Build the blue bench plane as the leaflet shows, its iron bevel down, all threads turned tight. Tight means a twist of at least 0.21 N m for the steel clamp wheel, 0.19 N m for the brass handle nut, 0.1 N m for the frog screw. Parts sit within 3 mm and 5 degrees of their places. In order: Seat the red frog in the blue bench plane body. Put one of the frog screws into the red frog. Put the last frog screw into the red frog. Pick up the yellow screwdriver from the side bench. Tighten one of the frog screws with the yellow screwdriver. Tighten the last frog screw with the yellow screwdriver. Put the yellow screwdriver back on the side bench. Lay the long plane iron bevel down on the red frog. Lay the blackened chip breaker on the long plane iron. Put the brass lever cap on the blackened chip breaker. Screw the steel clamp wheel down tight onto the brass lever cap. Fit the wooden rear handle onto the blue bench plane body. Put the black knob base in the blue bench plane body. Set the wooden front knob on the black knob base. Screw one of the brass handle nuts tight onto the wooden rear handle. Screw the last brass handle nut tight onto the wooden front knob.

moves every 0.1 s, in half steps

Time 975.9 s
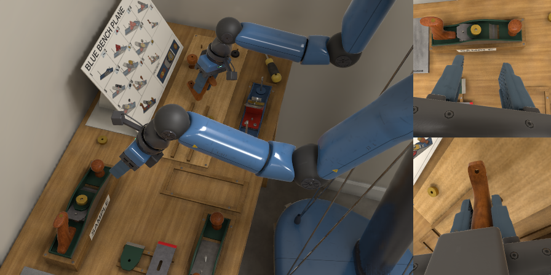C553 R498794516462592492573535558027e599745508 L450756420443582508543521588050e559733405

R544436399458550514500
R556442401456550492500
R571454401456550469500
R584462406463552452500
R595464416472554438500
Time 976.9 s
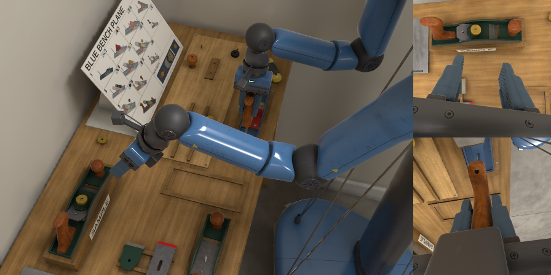C553 R531777479492597476596501473027e610746505 L450756420443582508543521588050e559733405

R500500500
hold
R500502500
R500504500501500498500
R501508498
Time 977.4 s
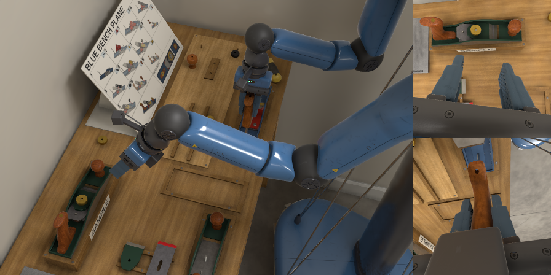C553 R531778479493597475596500473027e610746505 L450756420443582508543521588050e559733405

R501510498
R500510500
R500508500
R500506500
hold
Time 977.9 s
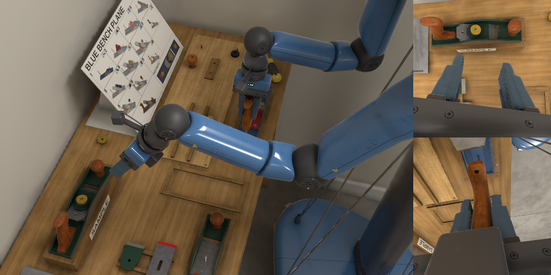C553 R531781479493597475596500473027e611746505 L450756420443582508543521588050e559733405

hold
hold
hold
R500520500
R500544500
R502554501
